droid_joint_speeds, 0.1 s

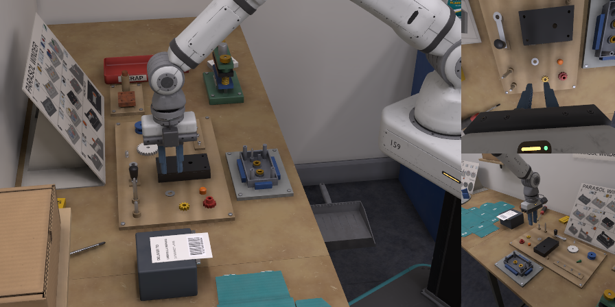R joints 28 49 86 0 46 -89, 600 -285 101, -2 0 -100, -88 47 2, 23. Torso joints 525. Base. Camera 1316 889 1020, -50 -67 -54, -80 60 0

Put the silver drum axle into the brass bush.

[-0.11, 0.48, -0.93, 0.00, 0.44, 0.10, 0.79, 0.000, 0.000, 0.000, 0.00]
